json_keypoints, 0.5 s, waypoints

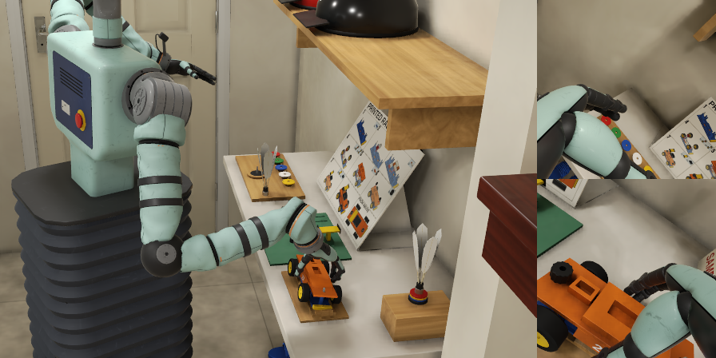R 303 -425 852, -4 30 -95, 90 -40 -17, 73, tips 13 -3 105, 17 82 106, 3 81 105. L 428 297 1106, 35 -90 -25, -84 -42 34, 81, tips 13 10 103, 18 -89 104, 3 -89 105. Base. Camera -619 -1516 1747, 53 74 -42, 82 -57 3
{"right": {"points": [308.1, -461.3, 965.8, 261.5, -406.2, 859.3, 344.9, -443.4, 843.8], "thumb": [12.9, -3.4, 104.7], "index": [17.5, 82.3, 105.7], "middle": [3.2, 81.4, 105.0]}, "left": {"points": [385.5, 405.3, 1136.4, 385.4, 275.9, 1122.8, 469.9, 318.5, 1088.8], "thumb": [12.7, 10.3, 103.3], "index": [17.8, -89.0, 104.3], "middle": [3.4, -89.5, 105.3]}, "base": [0.0, 0.0, 0.000]}

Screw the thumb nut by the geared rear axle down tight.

{"right": {"points": [308.1, -461.5, 965.9, 268.4, -409.4, 858.2, 338.0, -440.5, 845.2], "thumb": [13.0, 4.6, 104.7], "index": [17.4, 76.5, 105.8], "middle": [3.3, 72.1, 105.7]}, "left": {"points": [385.6, 405.3, 1136.4, 385.5, 275.9, 1122.7, 470.1, 318.5, 1088.8]}}
